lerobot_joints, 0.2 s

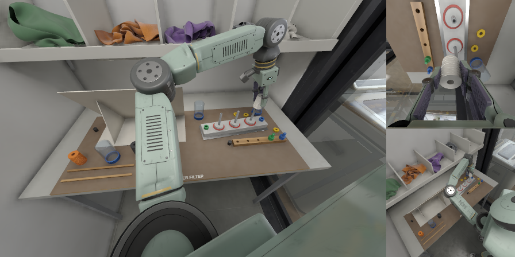R joints 6 113 81 83 63 85 -165, 538 -489 988, -10 -27 -96, 95 -32 -1, 36. Torso joints 578. Base. Head -24 47. Camera 229 -33 1307, 62 -28 -73, -41 -91 0
{"j1.pos": 6.1, "j2.pos": 113.4, "j3.pos": 81.4, "j4.pos": 83.2, "j5.pos": 62.8, "j6.pos": 84.5, "j7.pos": -165.0, "grip.pos": 30, "t1.pos": 578.0, "forward.pos": 0.0, "left.pos": 0.0, "turn_left.pos": 0.0, "pan.pos": -24.1, "tilt.pos": 47.0}

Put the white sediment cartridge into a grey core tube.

{"j1.pos": 10.7, "j2.pos": 112.4, "j3.pos": 83.8, "j4.pos": 78.6, "j5.pos": 64.4, "j6.pos": 83.4, "j7.pos": -164.2, "grip.pos": 25, "t1.pos": 578.0, "forward.pos": -0.2, "left.pos": -0.1, "turn_left.pos": 0.0, "pan.pos": -24.1, "tilt.pos": 47.0}
